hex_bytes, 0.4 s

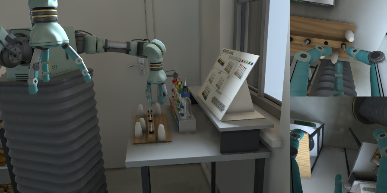R -246 116 639, 0 100 0, 34 0 94, 142, tips 0 -82 147, 71 41 147, -71 41 147. L 39 330 1107, 0 100 0, 61 0 -79, 34, tips 0 25 147, 21 -12 146, -22 -12 146. Base. Camera 516, -2 27 96, 100 7 0

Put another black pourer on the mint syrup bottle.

7FE7FC80280080080000080080080080080080080080080066F7D2A6A7F27FD840C0E800800800800800800800800800800800800
